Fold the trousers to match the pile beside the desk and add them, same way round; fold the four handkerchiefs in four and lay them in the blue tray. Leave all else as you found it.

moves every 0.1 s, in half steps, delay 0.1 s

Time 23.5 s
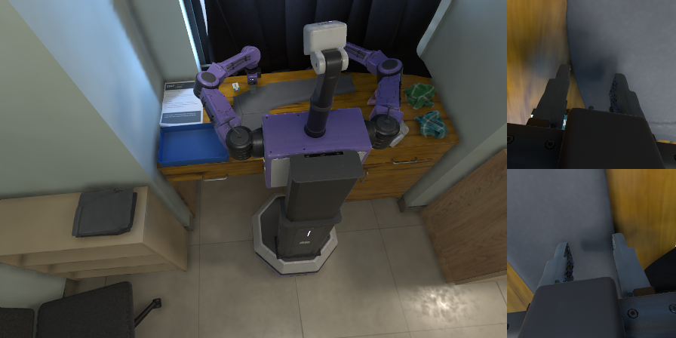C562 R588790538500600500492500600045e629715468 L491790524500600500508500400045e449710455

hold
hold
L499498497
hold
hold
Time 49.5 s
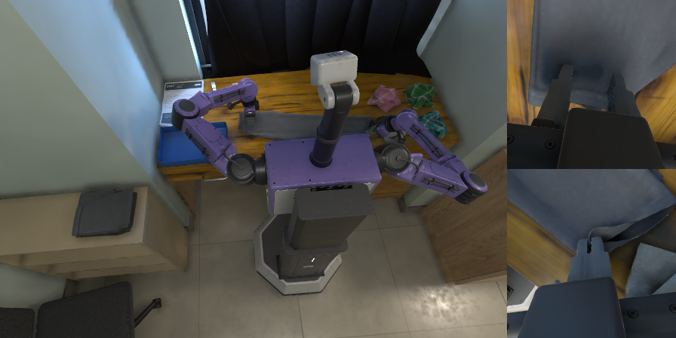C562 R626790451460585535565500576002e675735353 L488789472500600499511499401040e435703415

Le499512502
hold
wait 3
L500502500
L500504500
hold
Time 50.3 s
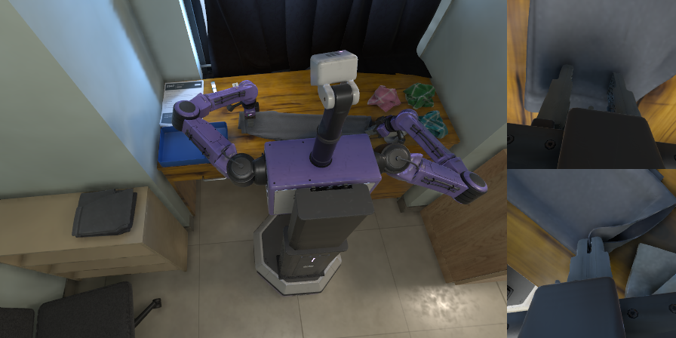C562 R626790451460585535565500576002e675735353 L488792472500600500511500401040e434706415

L500504500
L500504500
L500506500
hold
L500504500
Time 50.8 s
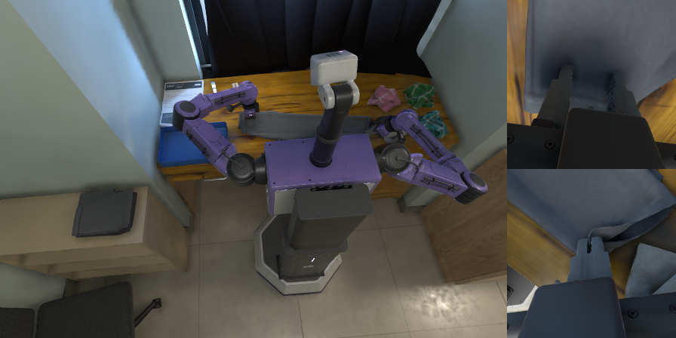C562 R626790451460585535565500576002e675735353 L488793472500600500511500401040e435706416

L500504500
L501504498
hold
hold
hold
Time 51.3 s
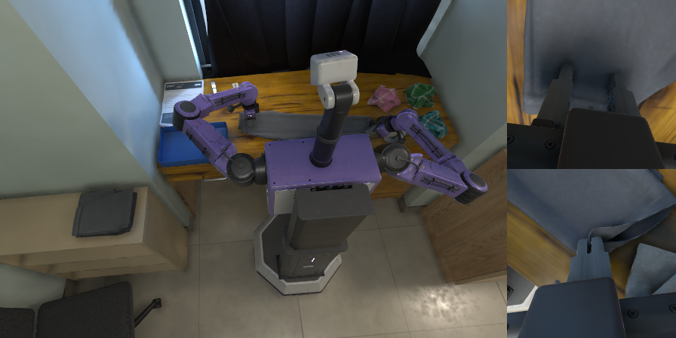C562 R626790451460585535565500576002e675735353 L488794472500600500511500401040e435706416

L500502500
L500504500
L500506500
L498506499
R496500501 L494504500
R492500504 L488504498
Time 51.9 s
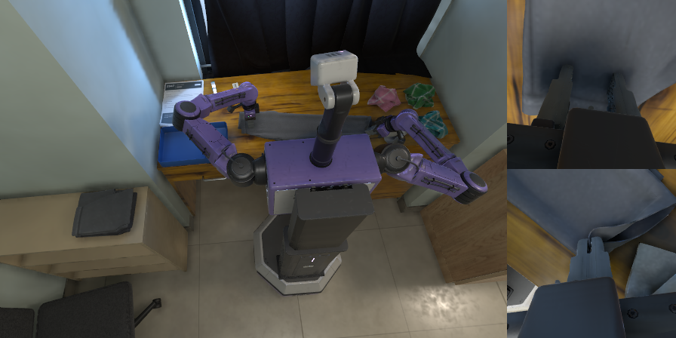C562 R626790451460585535565499576002e675735353 L488794472500600500511500401039e435706416

R488500504500500500500 L484504499
R488500504 L480504497
R488500504 L479504499
R488502504 L479504499
R488502504 L479504499
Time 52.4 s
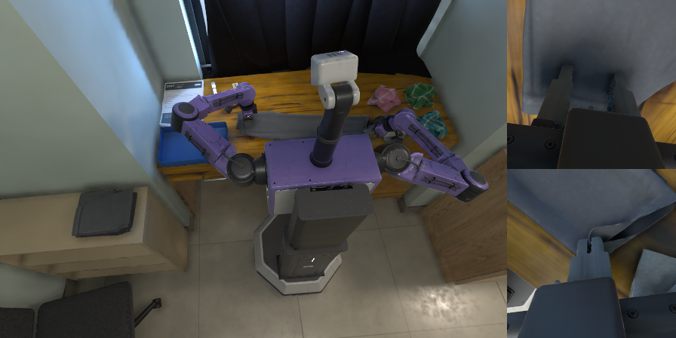C562 R624790452460585535565500576002e676734355 L484794472500600500511500401039e433706414

R488502504 L479504499
R488500504 L478504497
R488500504 L480504497
L484504499
hold
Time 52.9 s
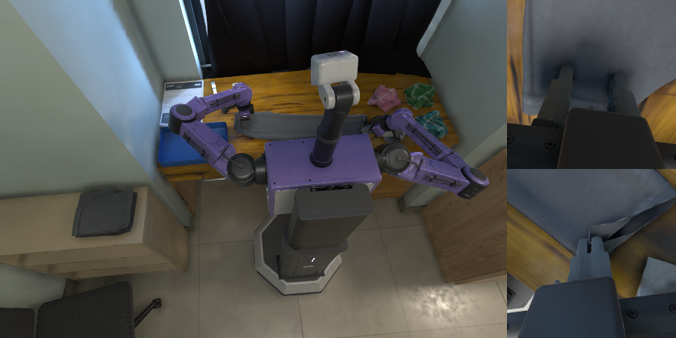C562 R621790453460585535565500576002e677733357 L481794472500600500511500401039e431706412

hold
hold
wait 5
R500500500500500500528 L496498501
L496490501
L496484501
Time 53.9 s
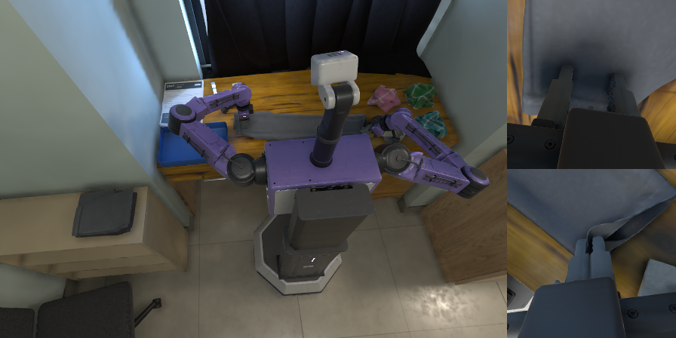C562 R621790453460585535565500576020e677733358 L481794472500600500511500401039e431706412

R500496500498500499500 L496478501499498502500
R506488496493506496500 L494472500499488502500
R513478494490512492500 L488466498500478500500e493488489
R518472489487518487500 L484462499500470500500e489488484
R519468487485520487500 L484462499500466500500e489488484
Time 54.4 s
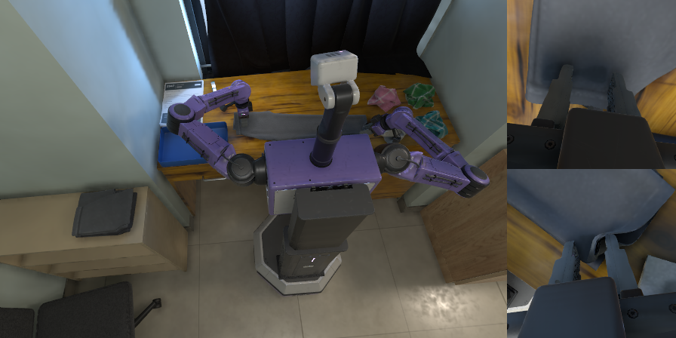C562 R622788453462586533567501574030e677732358 L479789472499600500517500401040e430704411

R519468487485520487500 L484460499500464500500
R518468491485520487500 L484462499500464500500
R512478502483524488500 L485468499500468500500
R503488511482528490500 L491474501500472500500
R496496520480532491500 L493478502500476500500
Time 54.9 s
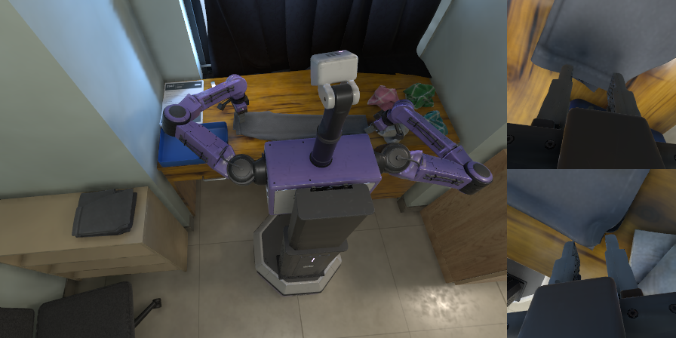C562 R626782450476593529578501563030e678729360 L476781471500600500541500409040e428701407

R494498523480532491500 L496482501498476499500
R492498525480534491500 L494480500500476500500
R492496523480534491500 L494480498500476500500
R492496523480534491500 L496480499500476500500
R492496523480534491500 L496480499500476500500
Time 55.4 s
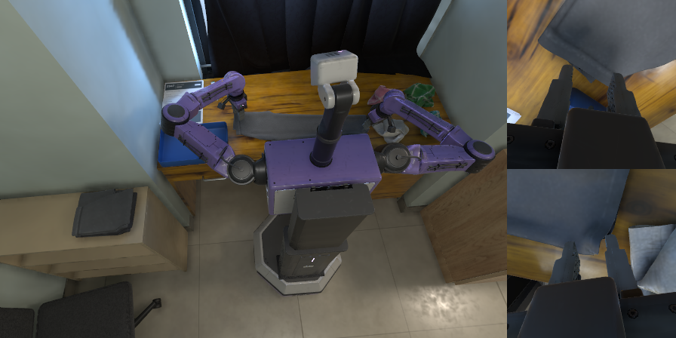C562 R625781455488598519591503542030e680720377 L475777471500600500557500418040e428698406

R492498523482534492500 L496482501499476502500
R491498522482532492500 L496480501499476502500e499494496
R491496522481532494500 L496482501500476500500
R491496520481532494500 L496480501500476500500
R493496515487522496500
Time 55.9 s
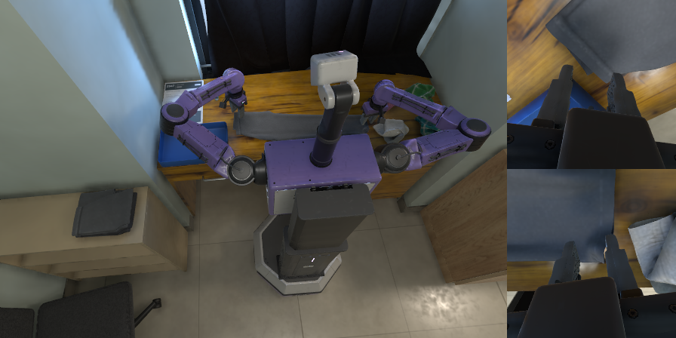C562 R623781460498600504599501516030e677710396 L474772471499600500572500431040e428696404

R496498507492512497500
R499500502 L499498497
hold
hold
L500500500
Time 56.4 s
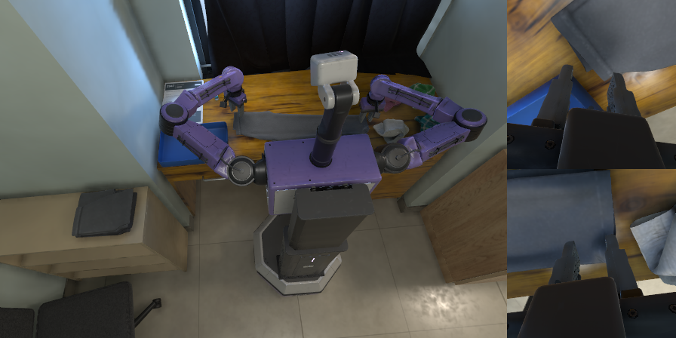C562 R622780462500600500600500508030e675708399 L473771471499600500576500435040e428695404

R499508502
R497524503
R494538504
R492544506
R490546505
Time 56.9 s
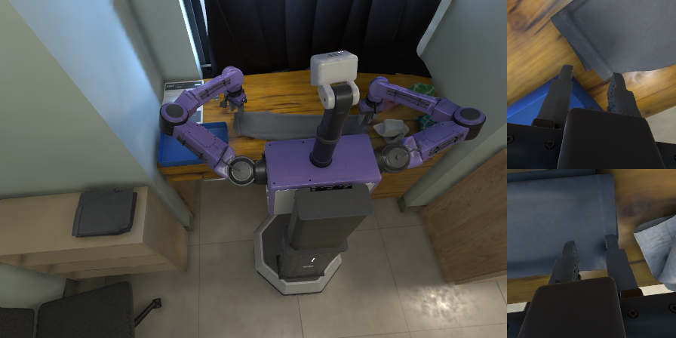C562 R622785462500600499600500508030e675708400 L473771471499600500576500435040e428695404

R491546508503500499500
R492538506
R495524503
hold
hold
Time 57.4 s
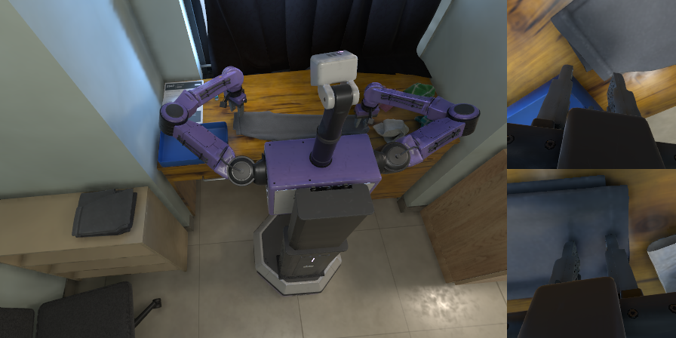C562 R620793463500600500600500508030e673709405 L473771471499600500576500435040e428695404

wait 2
R500502500
R500504500
R500506500
R502506501
R502506501
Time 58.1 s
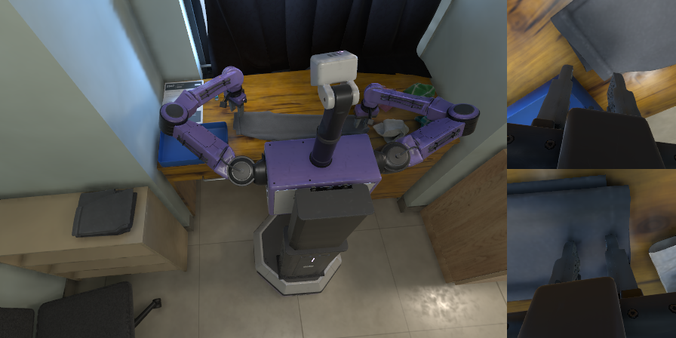C562 R620793463500600500600500508030e673709405 L473771471499600500576500435040e428695404

R500508500
R500508500
R500508500
hold
hold
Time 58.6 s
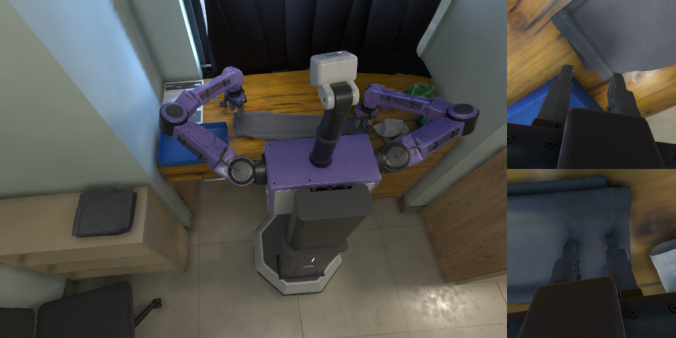C562 R620794463500600501600500508030e673709405 L473771471499600500576500435040e428695404

hold
R500506500500500500494
hold
hold
hold
R502504501498500499493
